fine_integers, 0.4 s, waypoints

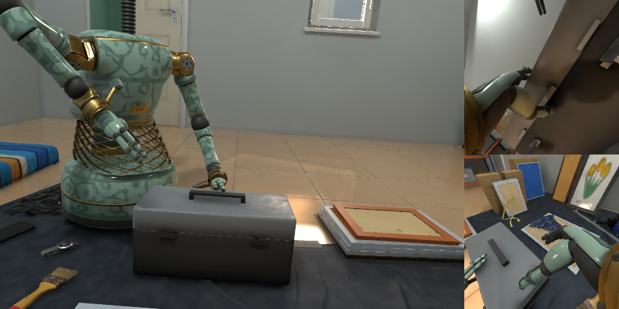R 375 -125 333, 13 69 -72, 93 -34 -16, 81, tips 13 -10 103, 18 89 104, 3 90 105. L 411 122 133, 70 -29 -65, -48 48 -73, 81, tips 13 -22 104, 23 -120 81, 3 -123 91. Camera 1070 -480 520, -70 67 -25, 68 73 6
37540,-12542,33252,-20882,-13659,-7031,8060,1260,-1034,10330,1783,8898,10428,339,8962,10528,41083,12221,13297,-10728,21951,-8453,8060,1344,-2170,10423,2258,-12028,8084,318,-12302,9129

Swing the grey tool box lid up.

37535,-12536,33253,-20882,-13660,-7031,8060,1258,-1031,10331,1784,8896,10429,337,8961,10529,41219,12082,14619,-10734,21955,-8443,8060,1647,-2357,10200,2262,-12020,8093,323,-12268,9167
